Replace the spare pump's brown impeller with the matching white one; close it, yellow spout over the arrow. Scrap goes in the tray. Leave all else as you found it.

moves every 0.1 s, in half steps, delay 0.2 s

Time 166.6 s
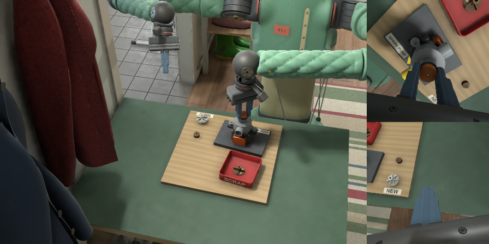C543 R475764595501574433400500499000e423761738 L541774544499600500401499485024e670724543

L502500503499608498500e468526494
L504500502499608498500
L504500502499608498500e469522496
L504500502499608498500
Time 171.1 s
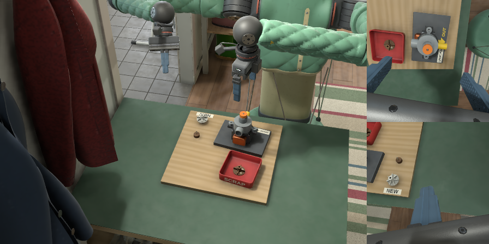C543 R475764595501574433400500499000e423760738 L541744544500600500550500586110e667717545

done
